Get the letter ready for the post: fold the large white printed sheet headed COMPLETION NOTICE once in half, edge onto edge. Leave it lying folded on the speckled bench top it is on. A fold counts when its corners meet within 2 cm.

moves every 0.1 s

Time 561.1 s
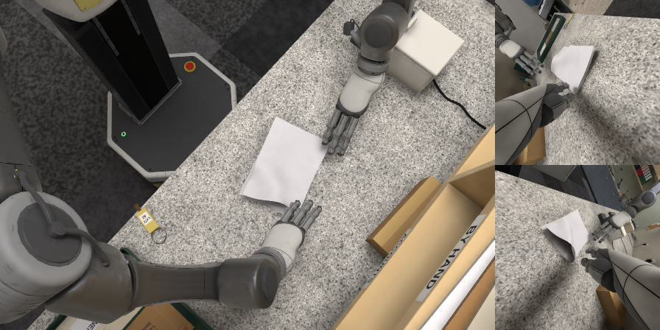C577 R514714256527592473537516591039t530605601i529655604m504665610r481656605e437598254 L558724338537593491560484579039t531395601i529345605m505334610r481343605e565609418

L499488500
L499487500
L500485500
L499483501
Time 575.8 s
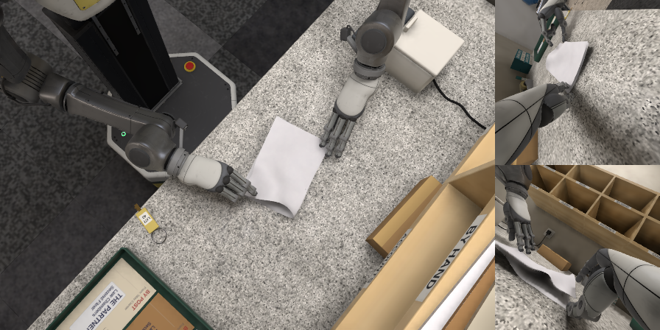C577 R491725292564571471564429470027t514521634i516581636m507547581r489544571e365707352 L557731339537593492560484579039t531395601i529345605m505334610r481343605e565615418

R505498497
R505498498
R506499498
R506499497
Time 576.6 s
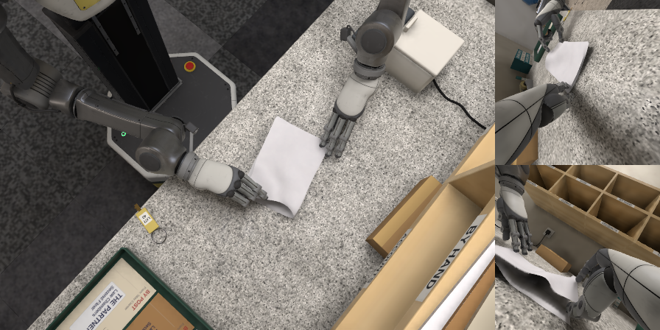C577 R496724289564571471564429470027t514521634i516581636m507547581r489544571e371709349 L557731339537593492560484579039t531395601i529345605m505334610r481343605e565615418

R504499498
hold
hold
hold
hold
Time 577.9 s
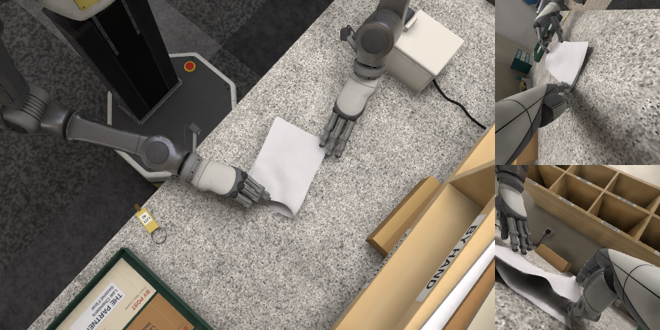C577 R498724289564571470564429470027t514521634i516581636m507547581r489544571e366708334 L557731339537593491560484579039t531395601i529345605m505334610r481343605e565615418

Re489488443
R499499500e492483435
Re497478431
Re504475432
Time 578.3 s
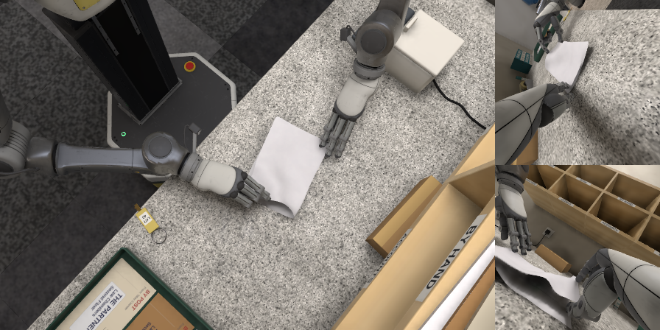C577 R498724289564570470564429470027t514521634i516581636m507547581r489544571e363701309 L557731339537593492560483579039t531395601i529345605m505334610r481343605e565615418

Re510472435
Re514473445
Re511483468
hold
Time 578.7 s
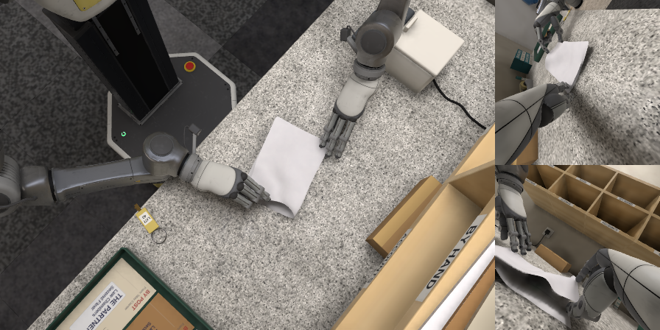C577 R498724288564571471564429470027t514521634i516581636m507547581r489544571e367691288 L557731338537593492560483579039t531395601i529345605m505334610r481343605e565615418

hold
hold
hold
R498500500501502498500t501503500i500497500
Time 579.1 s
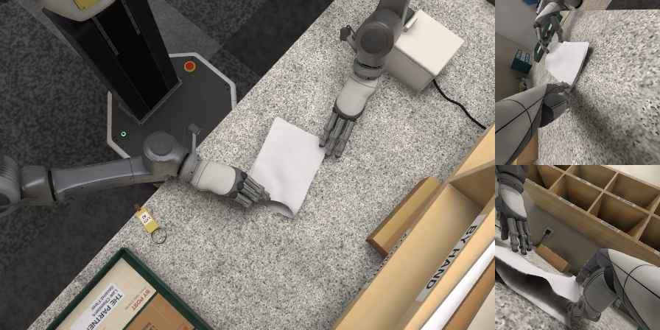C577 R498724289565571471564429470027t514521634i516581636m507547581r489544571e367691287 L557731339537593492560483579039t531395601i529345605m505334610r481343605e565615418

R496500500502504497500t500504499i500496499m500500499
R495500502503504496500t501508499i501492499m500500497r500500498
R496500502503504496500t501512498i501489498m500500496r500500497
R496501501503504496500t501510498i501491498m500500496r500500497
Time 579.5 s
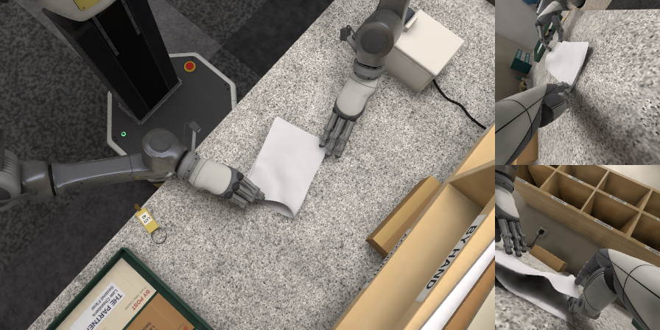C577 R496725289566568470558427463011t516531633i517570634m507547577r489544568e366693291 L557731339537593492560483579039t531395601i529345605m505334610r481343605e565615418

R496501501503504495500t500508499i500493499m500500497r500500497
R496501502503504495500t499505499i500495499m500500497r500500497
R496501502503504496500t499504500i500496500m500500497r500500497
R497501502503504496500t499504500i500496500m500500497r500501497
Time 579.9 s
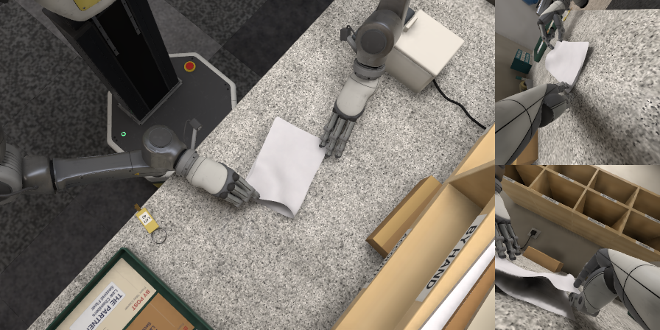C577 R495725289569565469551426456002t517538632i518564633m507547573r489544565e365695294 L557731339537593492560483579039t531395601i529345605m505334610r481343605e565615418

R497501502503504496500t499504500i500496500m500500497r500501497
R497501502503504496500t499504499i500495499m500500497r500501497
R496501502503504496500t500504499i501495499m500501497
R496501503503504496500t500504499r500501498
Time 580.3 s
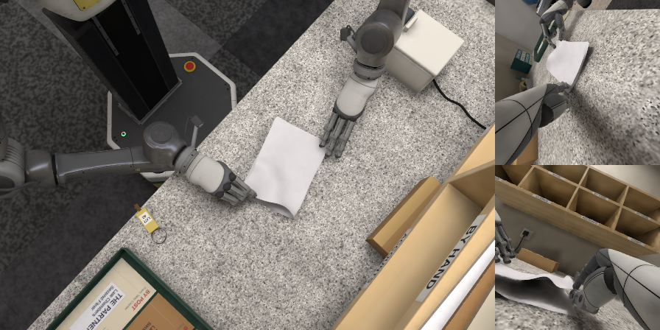C577 R494726290571563468543425450000t517542631i518559633m507548568r489545561e364697298 L557731339537593492560483579039t531395601i529345605m505334610r481343605e565615418

R497501503503504496500t499503500m500501499
R498501502t499503500i500497500r500501499
Rt499503499
Rt499503499i500495499
Rt500505499
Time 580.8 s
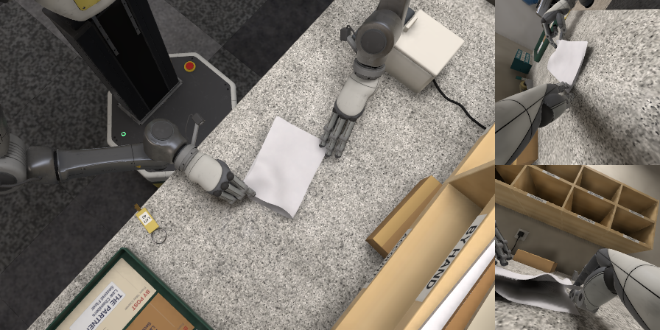C577 R494726290572562467540425447000t517543632i518558634m507548568r489547560e364698300 L557731339537593492560483579039t531395601i529345605m505334610r481343605e565615418

Rt500505499
Rt500505498i501495498
Rt500506498i501494498
Rt500506498
R499499500504504497500t500506498
R499498500509508494500t500506498e506508513
R500498502512510493500t500506498
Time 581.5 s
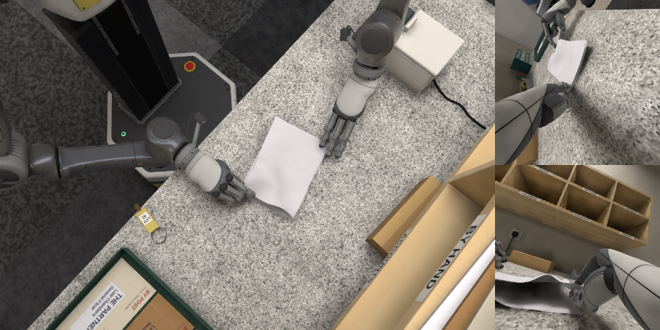C577 R494726290572561467534427441000t517543632i518558634m507548568r489547560e365699303 L557731339537593492560483579039t531395601i529345605m505334610r481343605e565615418

R500497502512511493500t500506498
R500497502513512493500t500506498
R500498501513512493500t500506498
R500498501512511492500t500506498
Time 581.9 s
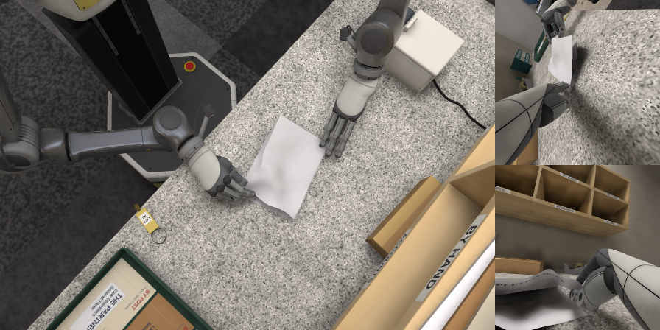C577 R494725291573560467516438423000t517543632i518558634m507548568r489547560e368704313 L557731339537593492560484579039t531395601i529345605m505334610r481343605e565615418

R500498501512511492500t500506498
R499499502513511493500t500506498
R500499502513511493500t500506498e512507522
R500498502513511492500t500506498
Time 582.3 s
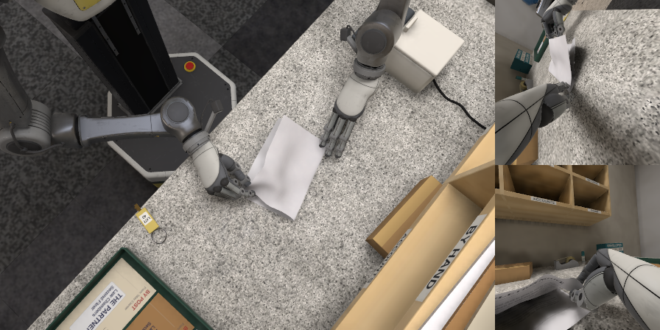C577 R494725291574558466497453412000t517543632i518558634m507548568r489547560e371707323 L557731339537593492560484579039t531395601i529345605m505334610r481343605e565615418

R500498501513511492500t500506498
R500499502513511492500t500506498
R500499502513511492500t500506498
R500499502513511493500t500506498
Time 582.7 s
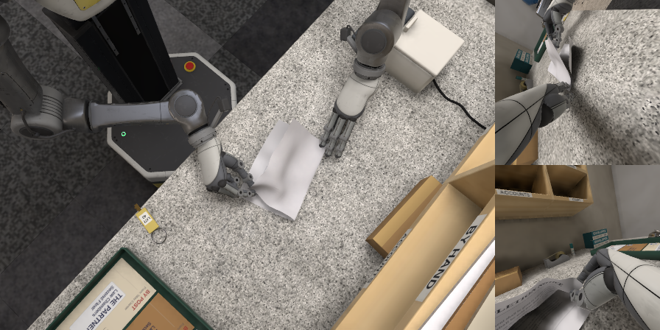C577 R495725292575556466478472407000t517543632i518558634m507548568r489547560e376709333 L557731339537593491560484579039t531395601i529345605m505334610r481343605e565615418

R500499502513511493500t500506498e515503519
R500499502513511492500t500506498
R501499502512510492500t500506498
R500499502509507495500t500506498
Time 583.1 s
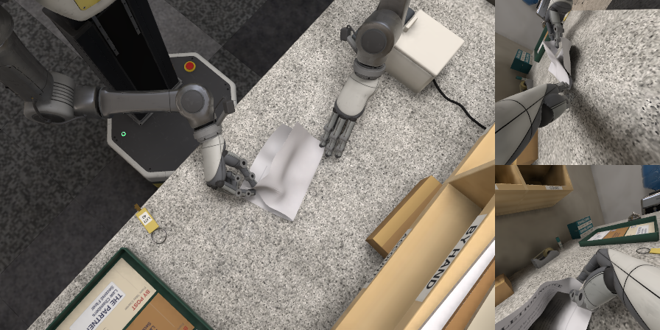C577 R495725292576554465464491407000t517542633i518558634m507548568r489547560e381710341 L557731339537593491560484579039t531395601i529345605m505334610r481343605e565615418

Rt500506498
R498499500501501499500t500506498
Rt500506498
Rt500507498
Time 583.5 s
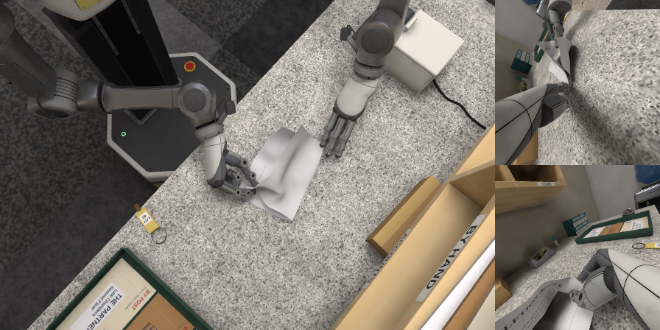C577 R495724293576554464459497409000t517542633i518558634m507548568r489547560e382710343 L557731339537593491560484579039t531395601i529345605m505334610r481343605e565615418

Rt500507498
Rt500507498
Rt500507498
R499500500498499502500t500507498
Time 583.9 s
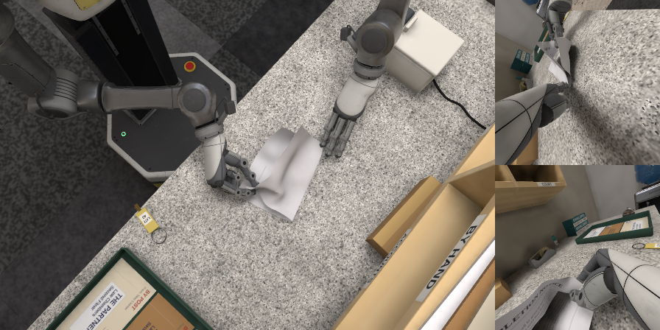C577 R495724293576554464459497409000t517543633i518559634m507548568r489547560e382710343 L557731339537593491560484579039t531395601i529345605m505334610r481343605e565615418

R498500499494495504500t500507498i501493498
R498499498491493505500t500507498
R498499498490492505500t500507498
R498499499490492505500t500507498
